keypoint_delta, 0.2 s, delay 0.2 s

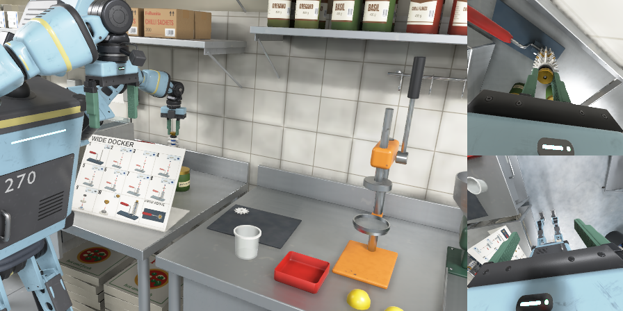R -250 194 871, 0 100 0, -43 0 -90, 110. L -263 477 1876, -1 100 1, 99 1 -13, 27. Base. Camera 684, 1 29 96, 100 -5 0

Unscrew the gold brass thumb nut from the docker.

R500500500 L500500501470499517532501481 B500500500
